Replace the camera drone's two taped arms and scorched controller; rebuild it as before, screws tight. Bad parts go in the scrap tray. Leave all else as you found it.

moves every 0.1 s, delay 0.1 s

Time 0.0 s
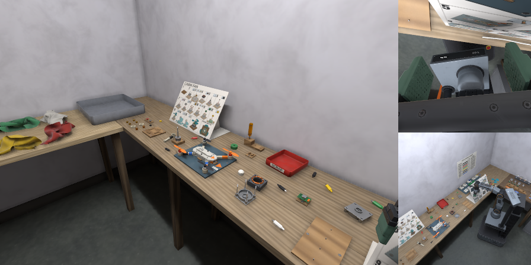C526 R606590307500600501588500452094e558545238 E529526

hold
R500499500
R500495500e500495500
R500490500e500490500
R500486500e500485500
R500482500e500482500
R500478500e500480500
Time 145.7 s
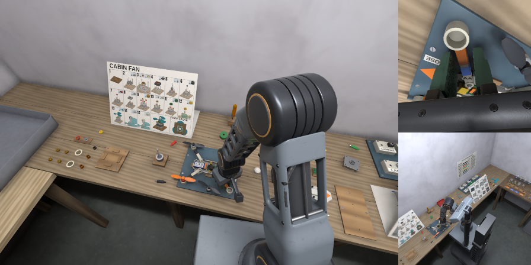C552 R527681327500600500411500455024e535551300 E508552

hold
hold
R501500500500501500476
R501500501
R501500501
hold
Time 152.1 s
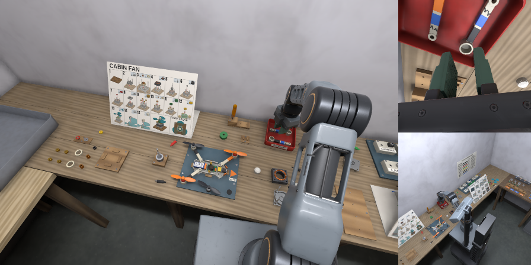C552 R590665381501600502539501408025e568568314 E508552

R454496465499452500500
R449495474499452501500
R445495489499451501500
R445494503500452500500
R450495514500452500500
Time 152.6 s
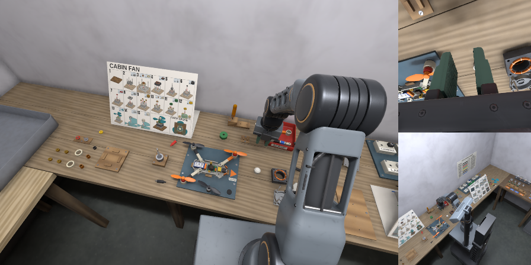C552 R565662366500600501596500473025e555554305 E508552

R459496519499455500500
R477498513499472501500
R492500505500490501500
hold
hold
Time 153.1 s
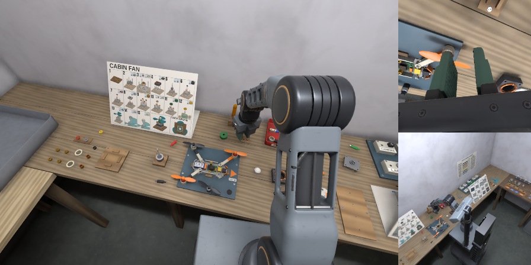C552 R548660371500600501594500534025e548556307 E508552

B500500499
B499500494
B498500486
B496500478
R501499500 B495500471
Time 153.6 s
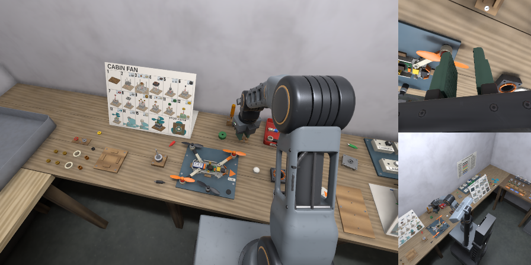C552 R548661371500600501594500533025e548556307 E508552

B494500465
R501500500 B493500459
B492500453
B491500447
B491501441
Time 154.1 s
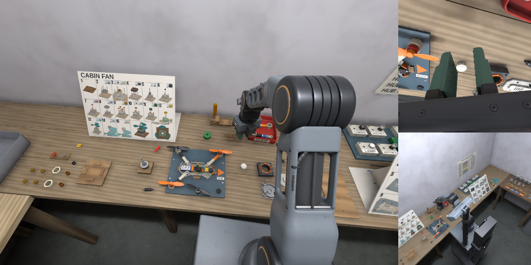C552 R548660371500600501594500533025e548556307 E508552

B490501436
R501500500 B489501432
B487501428
B487501424
B487501421
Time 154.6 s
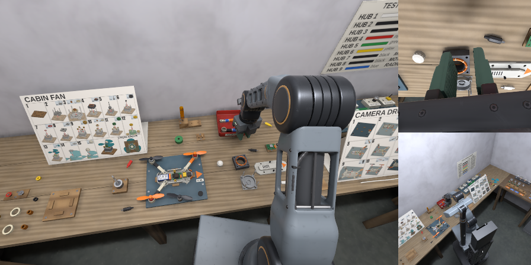C552 R548660371500600501594500533025e548556307 E508552

B487501419
B486501417
B485501415
B485501414
B486501414
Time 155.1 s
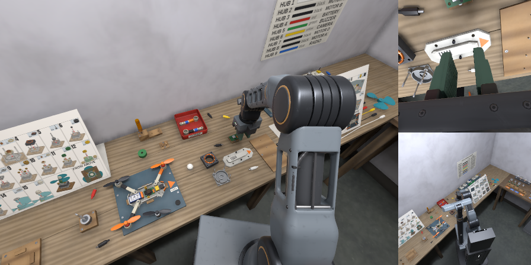C552 R548660371500600501594500533025e548556307 E508552

B486501415
B486501417
B486501418
B487501420
B487501423
